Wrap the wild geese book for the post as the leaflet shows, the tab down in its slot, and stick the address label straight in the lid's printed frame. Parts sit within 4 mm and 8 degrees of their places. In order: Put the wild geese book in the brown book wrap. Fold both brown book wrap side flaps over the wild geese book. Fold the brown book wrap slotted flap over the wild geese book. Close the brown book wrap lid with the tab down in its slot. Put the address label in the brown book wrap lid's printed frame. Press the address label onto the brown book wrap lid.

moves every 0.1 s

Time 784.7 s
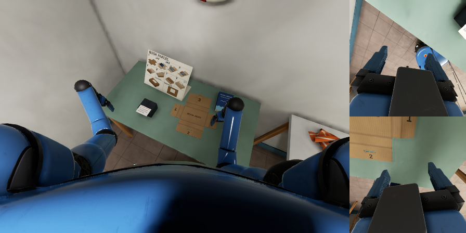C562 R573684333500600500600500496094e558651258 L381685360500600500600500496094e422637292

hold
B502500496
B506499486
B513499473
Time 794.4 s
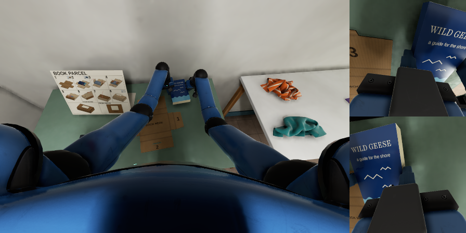C562 R526683404479592534596513524000e548630304 L491684396513599502597487520000e464620317

hold
hold
R484498491499491502500 L501496486501492497500
R475499485499483502500 L494497471501484497500
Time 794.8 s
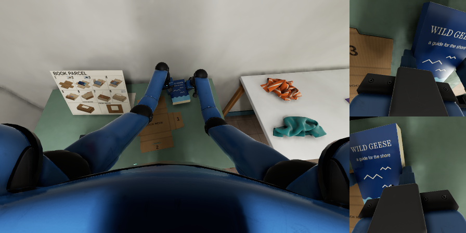C562 R524683403478592532595512529000e547630304 L489684393513599503596487525000e463624313

R470499482500480502500 L492498465501482497500
R470499480499480502500 L492497466502482498500
R470499480499480503500 L493497467502482498500
R470500480499480503500 L494497468501482498500
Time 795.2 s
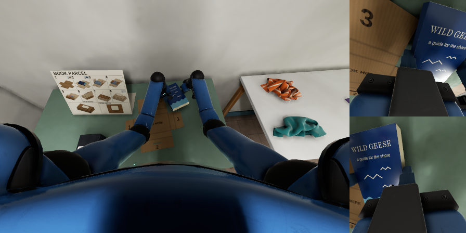C562 R514683396470592525583512554000e546631303 L484684377511599507585487551000e459638296

R469500479499480502500 L495498469501482498500
R469500478499480502500 L495498470502482498500
R469501477498480502500 L495497471502482498500
R468501476498480502500 L495497471502482498500
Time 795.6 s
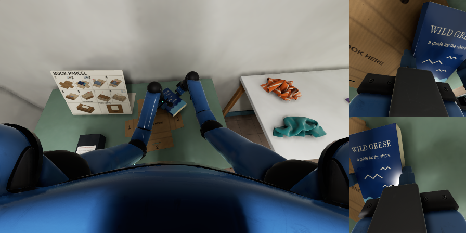C562 R503684389464592516565512575000e542631301 L479685362509599510568487572000e455646281

R468500475498480502500 L495497472502482498500
R468500474498480501500 L495497474502481498500
R469501473498480501500 L495497475502481498500
R469502472497480502500 L495497475503482498500
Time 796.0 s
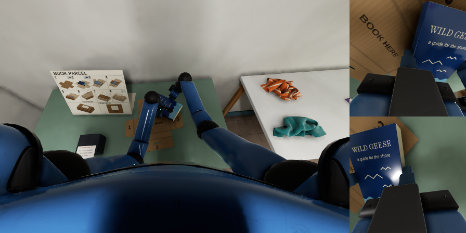C562 R491684381461592506541512591000e538631301 L476685348506599512545487589000e452650267

R468501471497480502500 L495497476503482499500
R469501470498480501500 L495497477503482499500
R470502469497480500500 L495497478503481499500
R470502468497480500500 L494497479503481499500
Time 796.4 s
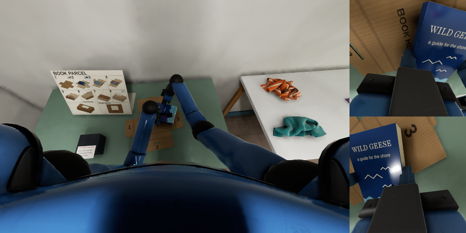C562 R479684371461592494514512598000e532630300 L473686335502599513518487597000e449651255

R470502468497480501500 L494497480503481499500
R471502467497480500500 L494497480503482500500
R471501466497480500500 L494497481503482500500
R474502467497482500500 L494498483503482500500
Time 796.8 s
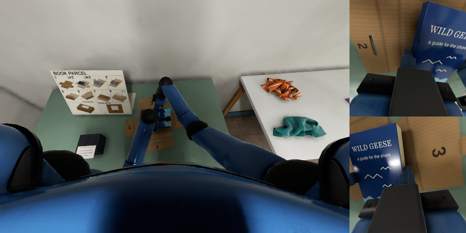C562 R467684361464592485489512599000e525628299 L470686325499599513494487599000e445651244

R484502476497488500500 L496497492503489500500
hold
R501501492 L500497506503499500500
hold
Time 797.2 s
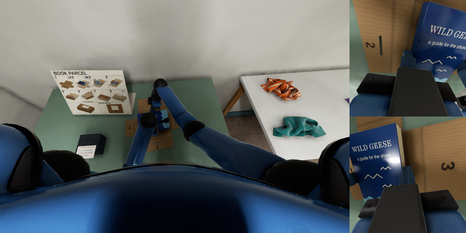C562 R462684356466592480476512596000e523627299 L469686321497599513482487597000e444651241

hold
hold
hold
R500511492 L498506506
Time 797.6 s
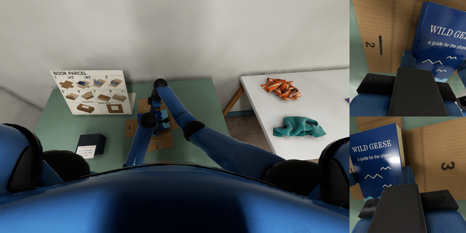C562 R461684356466592480476512596000e523627299 L469686321497599513481487597000e444651241

R500520493 L498515506
R501518493 L498513506
R501511493 L499506505
R500505498 L500501500503500500500
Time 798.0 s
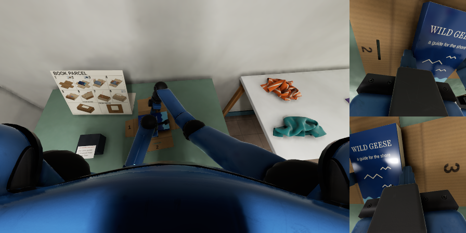C562 R461691356466592480476512596000e522626300 L469691321497599513481486597000e444651239

R500500503 L501499495
R501486506 L500485492501502500500
R505473508500500499516 L496472493500506501540
R519477503503500496500 L484477502500517502540
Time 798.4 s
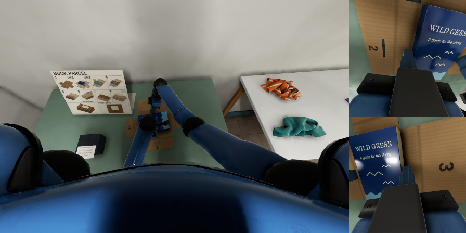C562 R461687358467592478476514596000e522624302 L469687318497599515484485598000e443651238

R534489496505500494500 L471489511499529502540
R545497492506499493500 L464496516499536503540
R550501492507499492500 L462499518499539504540
R551503492507500491500 L462501519499540504540
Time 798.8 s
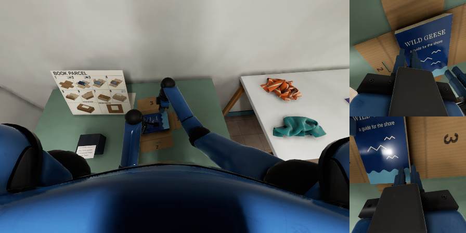C562 R480682356476596487476507597016e531635293 L453682325501599514536486592024e447651241

R551503491507500491500 L461501519499541504540
R552502491507499491500 L460500518499540504532
R552502490507499491500 L460500518499540504500
R552502490507500491500 L461500519499540504500
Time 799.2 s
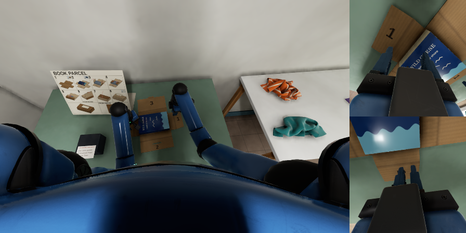C562 R503683352489599498476499597016e540643281 L436683333504599511584490553070e447652252

R550504491507500492500 L463503518498538503500
R536517493501499493500 L472516512496529502500
R520530495496500494500 L483528506494517500500
R509527498497500497500 L491526503495508500500
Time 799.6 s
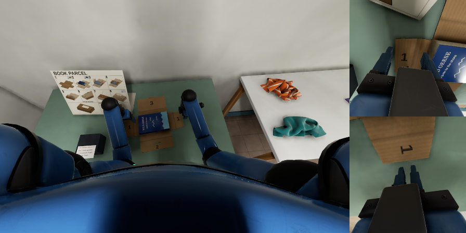C562 R518690349499600501476499597016e545647274 L423689338506600503599493513070e443651263

R502517499 L498517501
R494508498 L507508502
R489502497 L512503502500500501500
R491502498 L510503501
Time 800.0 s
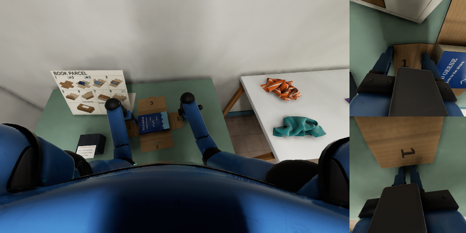C562 R517694349500600500476500597016e545647274 L424694339505600501599495510071e443651264

R495502499
hold
hold
R495501499502500502500 L504501500504500498500
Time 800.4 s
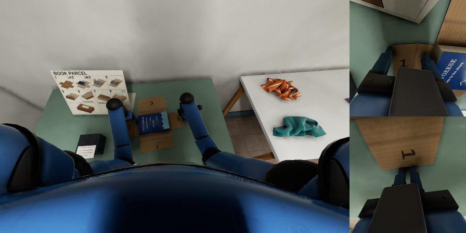C562 R517694348501600501476500597016e544647274 L425694339503600501599497511072e444651263

R496500498504500502500 L504500500508500498500
R495499498508499503500 L504499500511500497500
R495498498512500505500 L504499500514499497500
R495498498515503505500 L504498502515493498500
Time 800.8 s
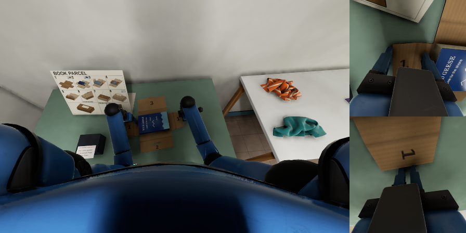C562 R517694348498599513477487596016e547649267 L425693339504598517599494511072e446652254

R495496499515506505500 L505496504514487498500
R494489499509504506500 L506488503508491498500
R491480499502501507500 L509479502
R484474498499499509500 L515473503
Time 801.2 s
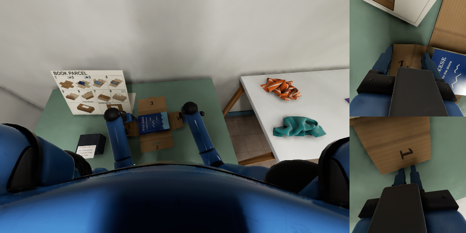C562 R516689348493596527484473595016e549650260 L426688340500595530597493522072e448652249

R477472497498498511500 L521471504500502499522
R470475495498498513500 L528474505
R466479494498499514500 L533479506501502500500
R462485493497500515500 L539484507
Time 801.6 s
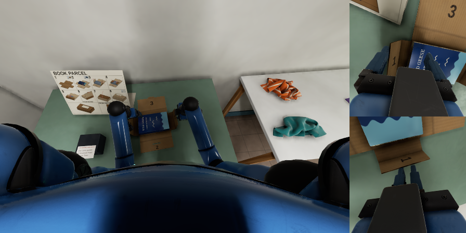C562 R505678345476594523487473595016e548650262 L437676342500595530598494520094e447652252

R461492493497500515500 L544490508500501499500
R465499493495500514500 L544494509497501498500
R470505494493499513500 L540498510494500498500
R476511496492497510500 L532506509494500498500
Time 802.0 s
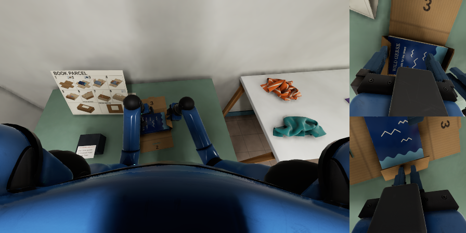C562 R489677342457589516492478597016e547649264 L455673346501597525598494520094e448651260

R481515497492496506500 L524514506494501498500
R487513497493497504500 L515519503493501499500
R492509498495498504500 L509522502493500501500
R496508499 L504523501496500503500
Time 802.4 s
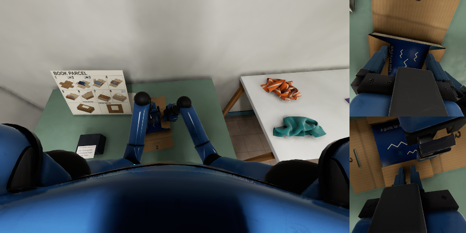C562 R483681341450586506489487598016e545648268 L463680348501599516598496519094e450650265

R499505499 L501520500499501503500
R506497497501500496500 L500511500
R513492492501500492484 L500506500500500500500
R513495477501500489500
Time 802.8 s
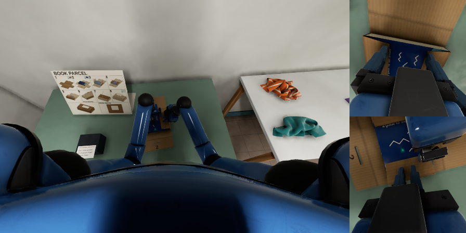C562 R485681340454588505488488598016e545649267 L463685348497599514598500519094e450650265

R509501460501500487500
R507503452500501486500
R507502451499501486500
R507502452499501486500
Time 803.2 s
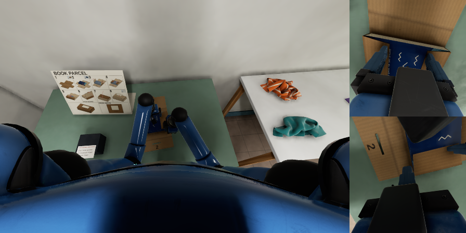C562 R489681320473596506486490598000e549651255 L463685348497599514598500519094e450650266

R507503452500501486500
R507503452500501486500
R507505455499501486500
R505519468495500490500
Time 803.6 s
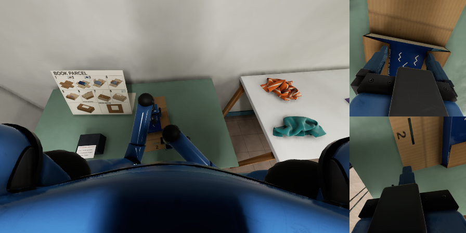C562 R492682301492599507486491599000e554652247 L463685348497599514598500519094e450650265

R502531483492500494500
R501528493494500497500
R500517500
R499508506
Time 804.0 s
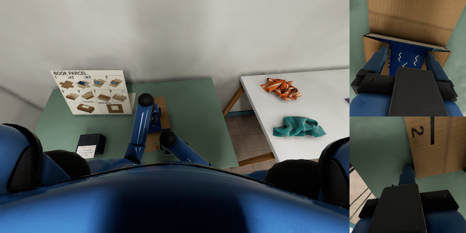C562 R493693293500600500486500599000e555652246 L464685348497599514598500519094e450650265

R498502511
R498500509
hold
hold
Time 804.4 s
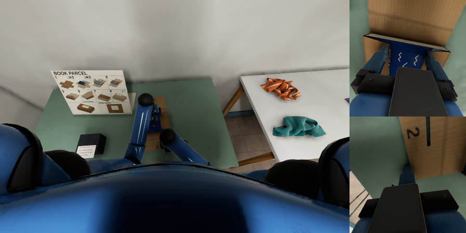C562 R493694296500600499486501599000e554652248 L463685349497599514598500519094e450650266

R498500504500501503500
R498499504500501507500
R498499504499501511500
R498498504498500514500
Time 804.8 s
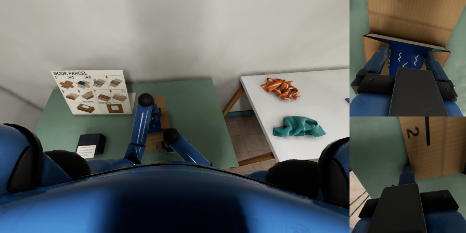C562 R492694296491600497486502599000e556652246 L463685349497599514598500520094e450650266

R497498504499497517500
R497495505501495517500
R497487506503497511500
R497476509506500505500
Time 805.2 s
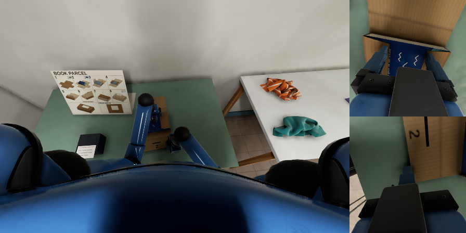C562 R492691296471595495481499598000e560651240 L463685349497599515598500520094e450650266

R496469513508503503500
R495466519509504503500
R494468527509504502500
R493473532509504502500
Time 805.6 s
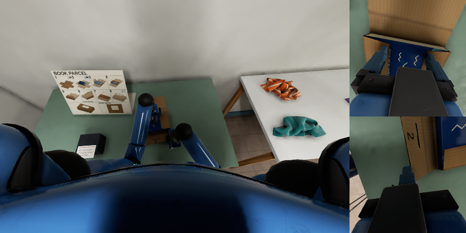C562 R491677303468594508485487598000e558652243 L463685349497599515598500520094e450650266

R492480538508503502500
R491488542507503502500
R491494544504502503500
R492498541501501504500
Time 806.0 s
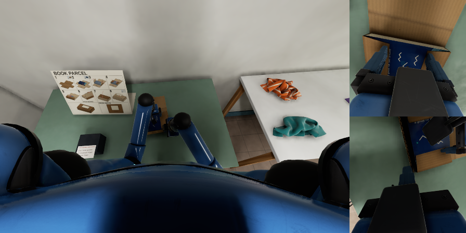C562 R487670319465592517489478597000e551651252 L464685348497599514598500520094e450650265

R495508531497499503500
R498517519493498503500
R501522508491497501500
R502525502490496498500
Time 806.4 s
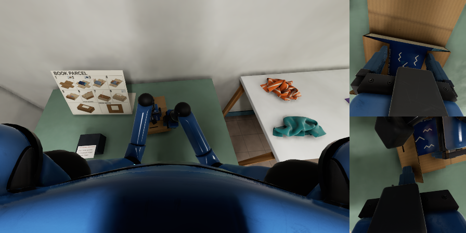C562 R486674328460591510488484598000e547650260 L464685349497599515598500520094e450650266

R501525500491497498500
R501524500493498498500 L499505499499501500500
R501518498495498498500 L499499502499502500500
L498493507499506500476
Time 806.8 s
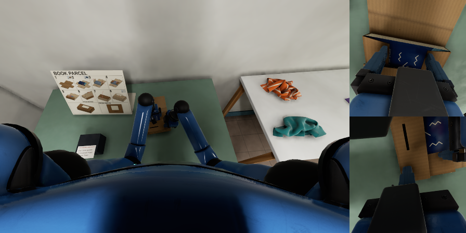C562 R486682329462592498483496598000e546650263 L463685348497599513598500519094e450650266

L497492517498516500500
L497496525497526500500
L496500530497532500500
L496502531496535500500
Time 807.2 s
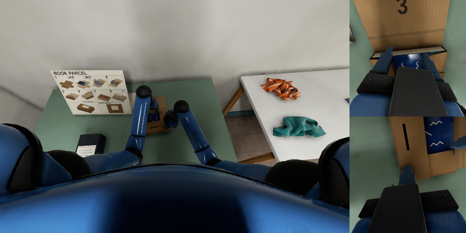C562 R486682329462592497483496598000e546650263 L462683358501600510599500483070e451648277

L496502531496535501500
L496501531496535501500
L495501531496535500500
L495502531497535500500
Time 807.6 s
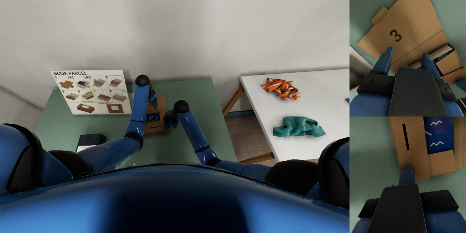C562 R486682329462592497483496598000e546650263 L460684372504600501575498434070e451641293

L495502531497535500500
L495504531496534500500
L495514530497526500500
L495523528499517501500
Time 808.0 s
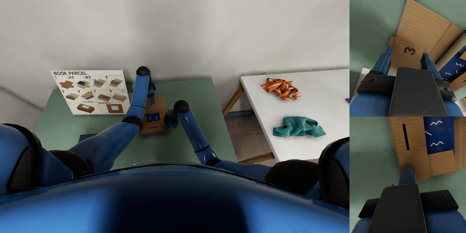C562 R486682329462592497483496598000e546650263 L458687385503600493536493407070e451630310

L497521516500509501500
L500514504
L501509495502500500500
L502504490
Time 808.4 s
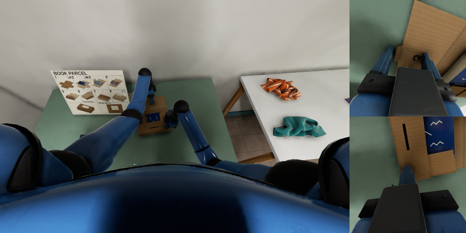C562 R486682329462592497483496598000e546650263 L457694388502600494528494404070e451627313

L502503492
hold
L501502497499499500500
hold
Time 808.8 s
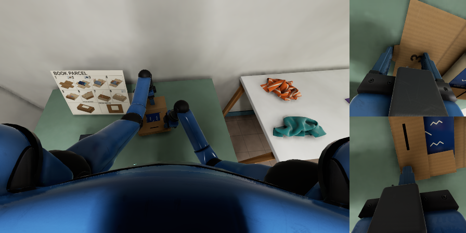C562 R487682328462592497483496598000e546650263 L457694387501600496529496404071e451629310

hold
L502501496495499506500
L502499496491499512500
L502499496490499516500
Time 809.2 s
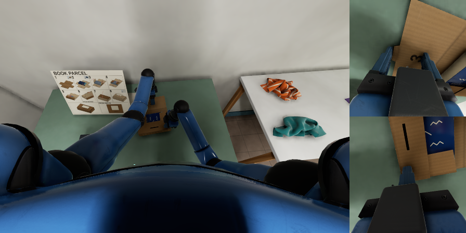C562 R487682329462593497483496598000e546650263 L458693387492599491530493405071e454626314

L502498496490500518496
L499499495493507512500
L497501495496515503500
L497505496502512499500
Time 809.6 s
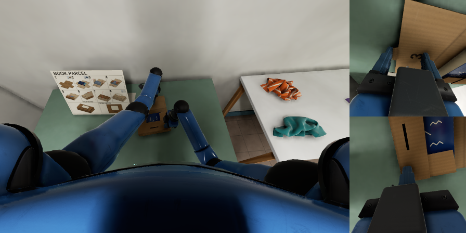C562 R486682328462592497483496598000e546650263 L457692386473595485520490403071e459620318

L499509497506505497500
L500509496506503497494
L499507496506502497500
L500506496507501496500
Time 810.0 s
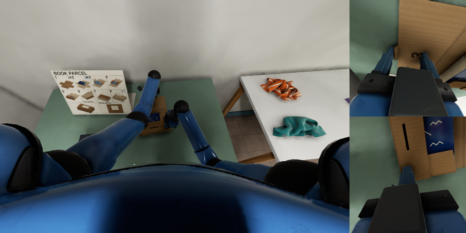C562 R486682329462592497483496598000e546650263 L456693387477597497515500401065e457628311

L500506496507501495488
L500506496508500495500
L500507496508500495491
L501508495506500495500
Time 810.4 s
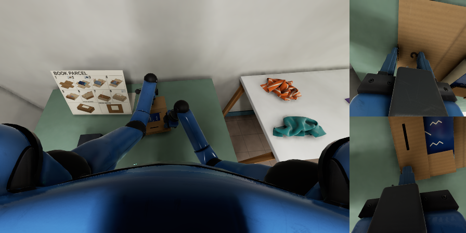C562 R486682329462592497483496598000e546650263 L457693386486599509514511402046e454635302

L500508496503499496494
L501509496497498496500
L501510498492498497500
L501511498488498497500
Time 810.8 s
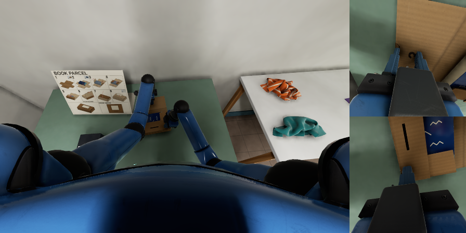C562 R487682329462593497483496598000e546650264 L457693386491599507517508402039e453635303

L500509499488498498500
L500498500492498499500
L499488502497498499530
L497486507499496498500
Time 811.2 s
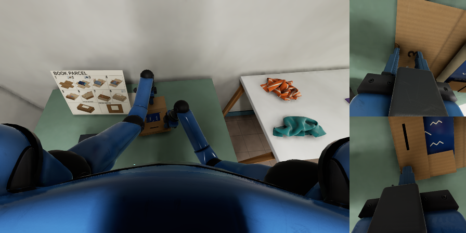C562 R486682328462592497483496598000e546650263 L457691385494600496519497402040e453631308

L496492510499494496500
L496502508499494495500
L498508505499495495500
L499512499499497497500
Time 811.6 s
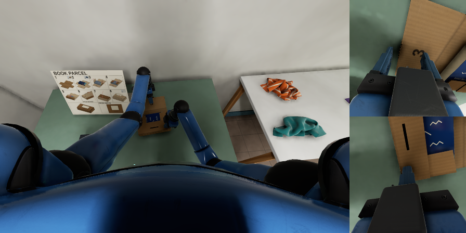C562 R486682329462592497483496598000e546650263 L455690388500600494526494404070e451627312

L500511494
L501508489
L502504488501500501500
L501502492
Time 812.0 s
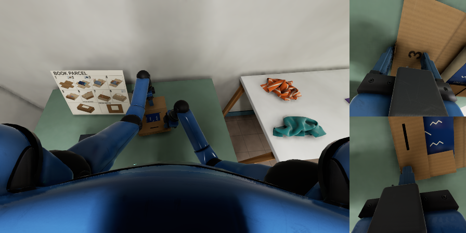C562 R486682329462592497483496598000e546650263 L456694385502600494528494404070e450631308

hold
hold
hold
L502500497495499507500
